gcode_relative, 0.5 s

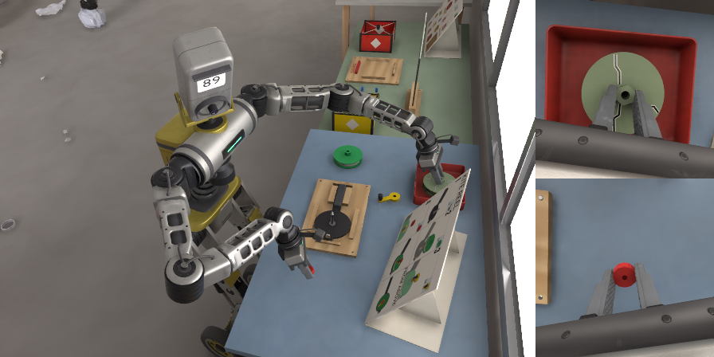R 411 -151 81, 33 7 -94, 48 -87 11, 26. L 646 394 51, 41 2 -91, 4 -100 0, 22. Base. Camera 767 -802 1118, -42 61 -67, 87 48 -11

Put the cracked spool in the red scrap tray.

T1 G91 G1 X0.0 Y0.0 Z0.0 A0.0 B0.0 C0.0 S0.0
T2 G91 G1 X0.5 Y-0.3 Z-0.7 A0.0 B0.1 C0.0 S43.5
